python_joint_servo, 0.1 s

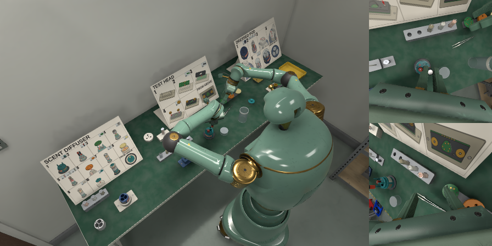R joints 84 41 -74 85 -108 86 -28, 574 -154 926, 6 48 -88, 68 -66 -32, 64. L joints 112 31 -100 120 -123 81 41, 460 48 977, 28 -23 -93, -47 -88 7, 13. Torso joints 276. Base. Camera -147 659 2090, 50 -34 -79, -62 -78 -6
right.servo_j([1.473, 0.716, -1.296, 1.488, -1.884, 1.508, -0.482])
right.gripper.move(0.064)
left.servo_j([1.961, 0.546, -1.747, 2.095, -2.138, 1.408, 0.719])
left.gripper.move(0.013)
torso.move(0.276)
base.move(0.000, 0.000, 0.000)

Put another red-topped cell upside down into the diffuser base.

right.servo_j([1.505, 0.728, -1.351, 1.503, -1.955, 1.504, -0.572])
left.servo_j([1.964, 0.504, -1.791, 2.101, -2.194, 1.426, 0.722])
left.gripper.move(0.006)
